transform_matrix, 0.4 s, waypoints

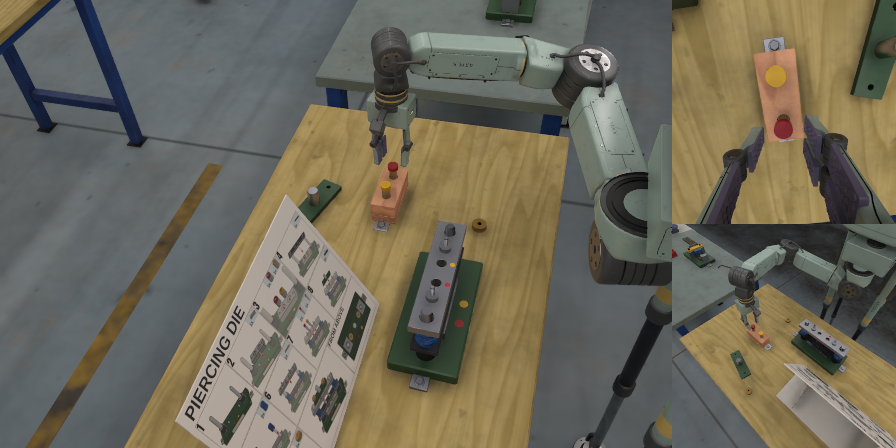R 677 -246 112, 1 1 -100, 99 -13 0, 42. Base. Camera 392 777 1048, 27 -63 -73, -95 -30 -8
matrix: 0.135 0.991 0.005 0.677 0.991 -0.135 0.011 -0.246 0.012 0.004 -1.000 0.112; gripper: 0.042
base: 0.000 0.000 0.000

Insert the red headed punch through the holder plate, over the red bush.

matrix: 0.135 0.991 0.005 0.677 0.991 -0.135 0.012 -0.244 0.012 0.003 -1.000 0.095; gripper: 0.002
